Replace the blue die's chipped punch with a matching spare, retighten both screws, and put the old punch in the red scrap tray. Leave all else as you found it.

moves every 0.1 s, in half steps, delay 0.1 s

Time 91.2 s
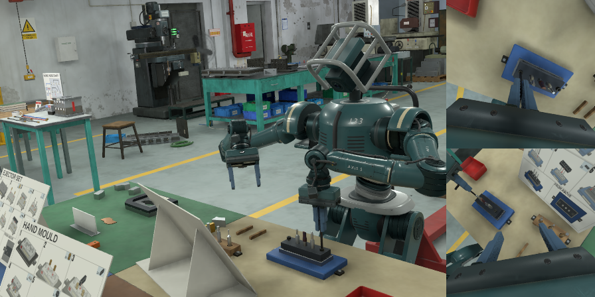C514 R506625639503579439400500495074e495618738 L557645584500600500431500572005e626602555

L502500501500608500500
L500500500500608500500
L500500500500610500500
L500500500500610500500e504490498
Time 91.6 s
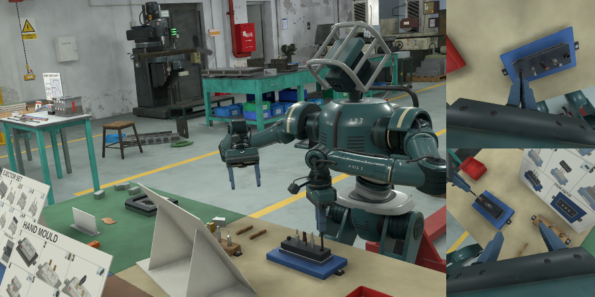C514 R506625639503579439400500495074e495618738 L558645584500600500504500600005e626602555

L500500500500610500500
L500498500500608500500
L500500500500608500500
L500500500500608500500
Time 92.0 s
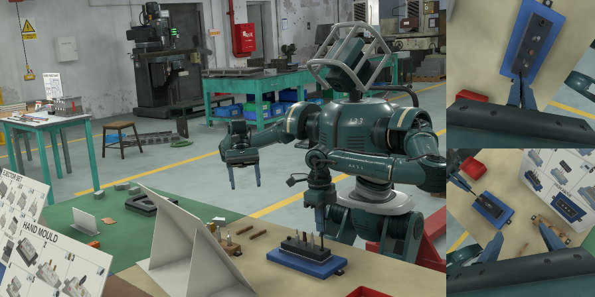C514 R506625639503579439400500495074e495618738 L558645584500600500575500566005e626601555

L500500500500610500500
L500500500500610500500e497494501
L500500500500610500500
L500500500500608500500
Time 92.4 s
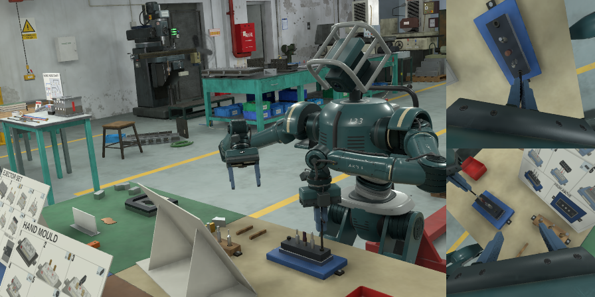C514 R506625638503579439400500495074e495618738 L558645584500600500600500500005e626600555

L500500500500608500500
L500500500500610500500e497492501
L500500500500610500500
L500500500500600500500
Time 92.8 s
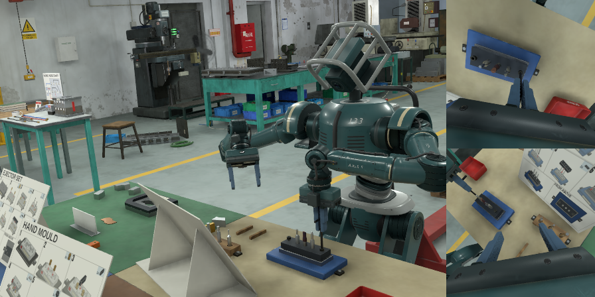C514 R506625638503579439400500495074e496618738 L558645584500600500569500428005e626599555

L500502500500562500500
L500504500500524500500
L500506500
L500510500
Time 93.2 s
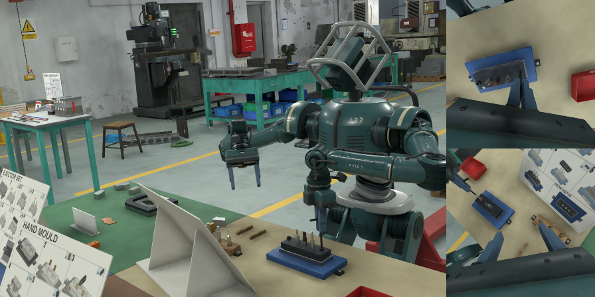C514 R506625639503579439400500495074e496618738 L558646584500600500527500404005e626599555

L500508500
hold
hold
L500500500500454500500
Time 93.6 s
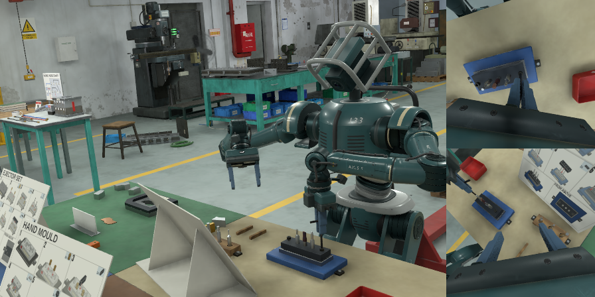C514 R506625639503579439400500495074e496618738 L558647584500600500527500404005e627600555

L499500502500410500500
L499500502500392500500e497502501
L499500502500390500500
L499500502500388500500
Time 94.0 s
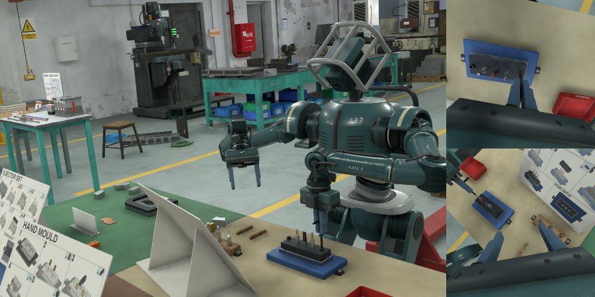C514 R506625638503579439400500495074e496618738 L558647584500600500579500438005e626601555

L499500502500390500500e497500501
L497500501500390500500
L498500499500390500500
L498500499500390500500
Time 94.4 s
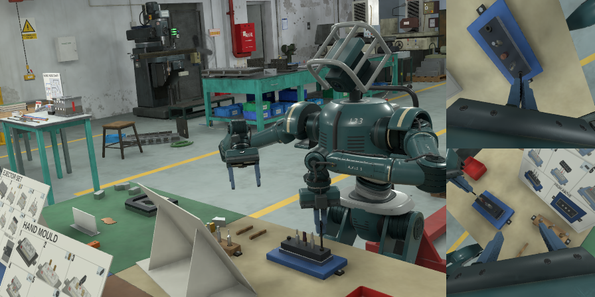C514 R506625639503579439400500495074e495618738 L557647584501600500599500516005e626601555

L498500499499390502500
L500500500499388502500e503500499
L498500499499388502500
L498500499500390500500
